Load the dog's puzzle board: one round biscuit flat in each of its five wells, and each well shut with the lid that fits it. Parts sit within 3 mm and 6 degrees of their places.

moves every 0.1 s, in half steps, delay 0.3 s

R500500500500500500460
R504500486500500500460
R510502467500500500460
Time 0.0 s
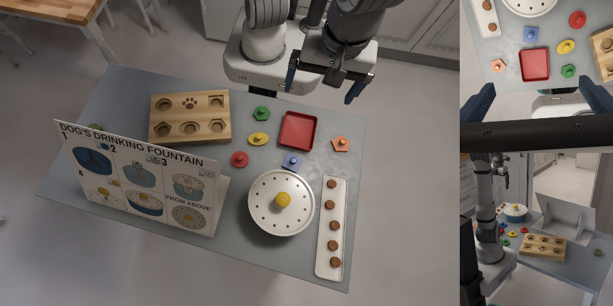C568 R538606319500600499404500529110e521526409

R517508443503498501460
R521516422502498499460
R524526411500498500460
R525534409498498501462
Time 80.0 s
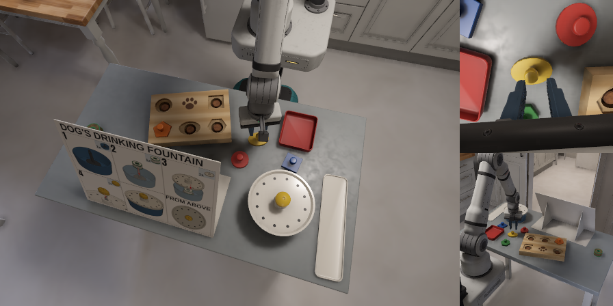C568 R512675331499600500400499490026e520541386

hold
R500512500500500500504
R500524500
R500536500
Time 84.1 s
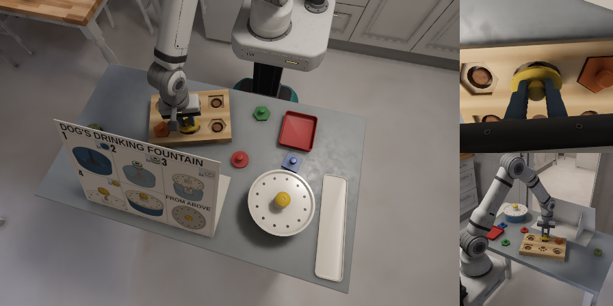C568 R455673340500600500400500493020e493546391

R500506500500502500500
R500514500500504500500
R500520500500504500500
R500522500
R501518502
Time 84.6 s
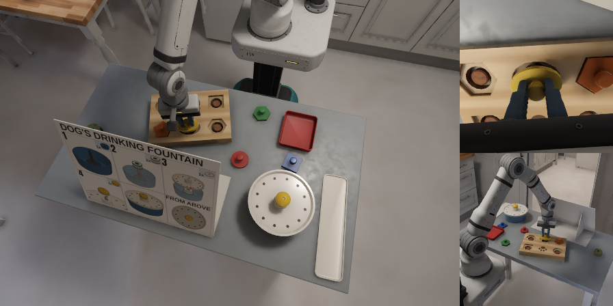C568 R455673340500600500400500494020e492546391

R500514500
R500508500
hold
hold
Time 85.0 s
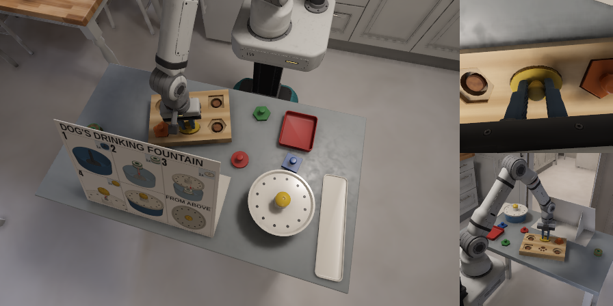C568 R455678340500600500400500495020e491548388

R500500500500500500510
R500500500500500500506
hold
hold
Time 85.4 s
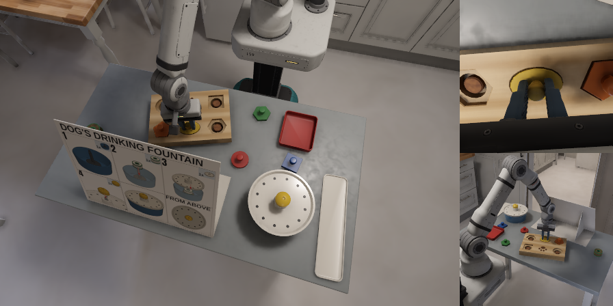C568 R455679340500600500400500495020e491548388

hold
hold
R500486500
R500460500
R514448497
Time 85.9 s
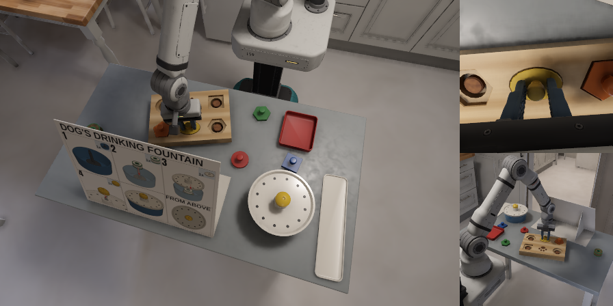C568 R455679340500600500400500495026e491548388

R539454488500502500500
R564470476
R587482468500502500500
R599490464500504500500
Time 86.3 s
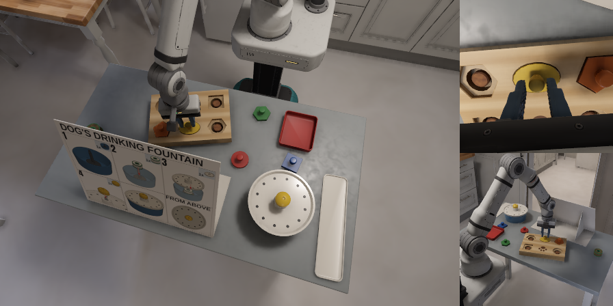C568 R456672340500600500400500495026e494545391

R602494462500504500500
R602500462500504500500
R603504464
R603506464501504497500
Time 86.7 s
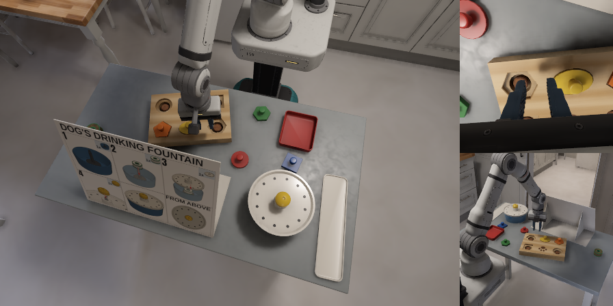C568 R473667333499600500400499498026e503542391

R602506462
R602508462499504498500
R602510462
R602512462500504500500
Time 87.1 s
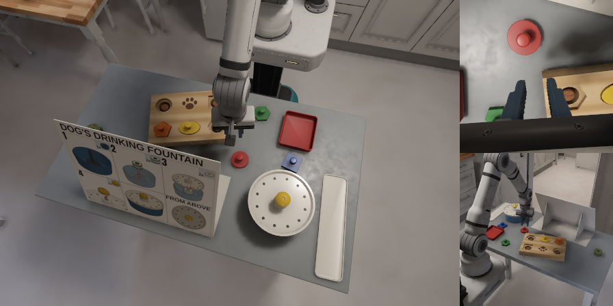C568 R496668325499600500400499501026e514542387

R601516463500504500500
R594518464
R584518470499502498500
R564518476
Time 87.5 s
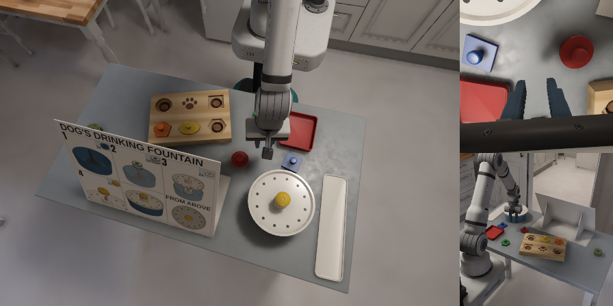C568 R518670317499600500400499503026e523544381

R543518483499502498500
R525514491
hold
hold
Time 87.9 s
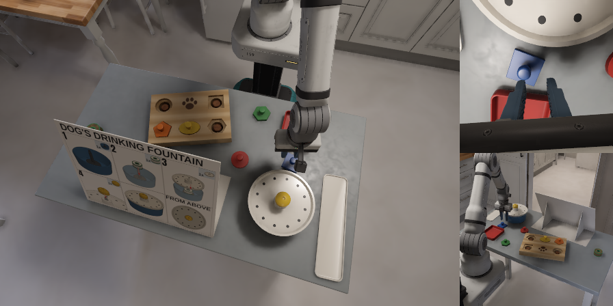C568 R536674310500600500400500505026e532549376

hold
hold
R501512502500500500504
R499524503
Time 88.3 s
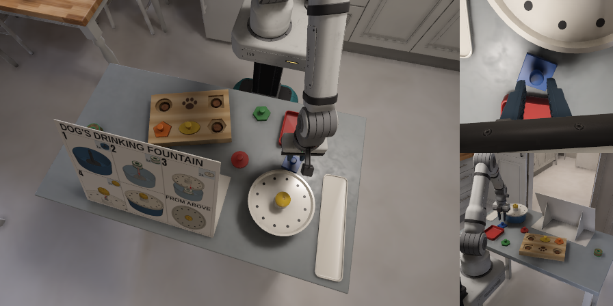C568 R539676309500600500400500506026e534550374

R498536501
R500542500
R500534500
R500520500
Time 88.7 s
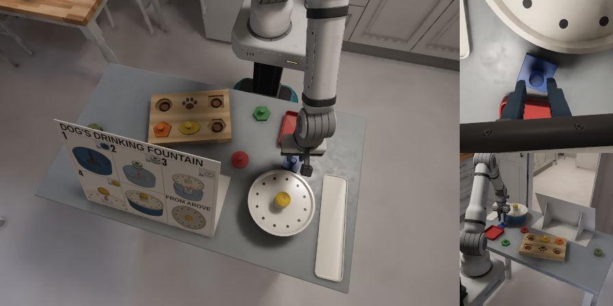C568 R539678309500600500400500506028e534551373

R500508500
hold
R500500500
hold
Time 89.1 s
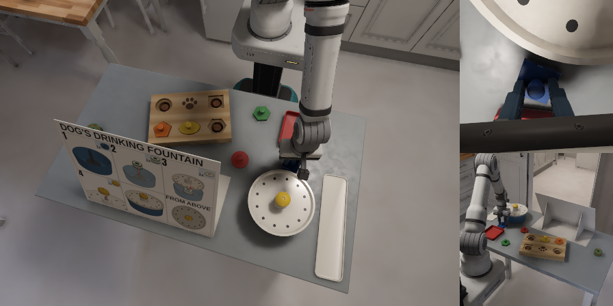C568 R539685309500600500400500506030e534555369

R500500500500500500483
hold
hold
hold
hold
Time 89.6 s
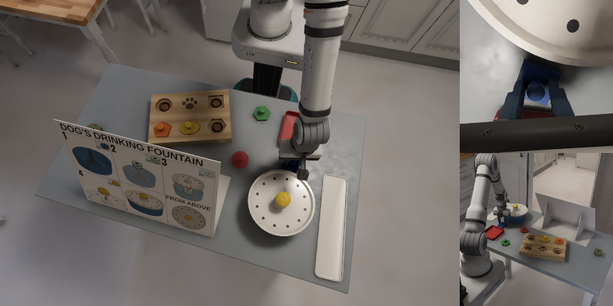C568 R539686309500600500400500506030e534555368

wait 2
R500500500500500500504
R500494500
R500470500
R497446504
R485438515500496500500
R470444528500490500500
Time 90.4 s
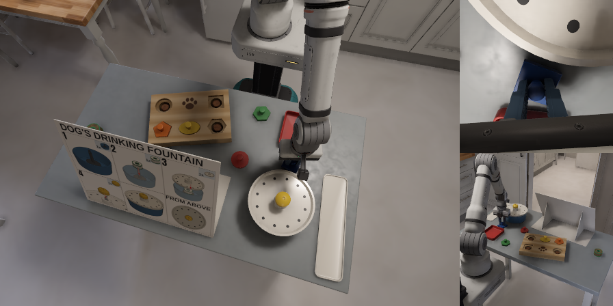C568 R539686309500600500400500506020e534555369

R452456545500484500500
R434466559500482500500
R426476568500482500500
R424486569503482501500
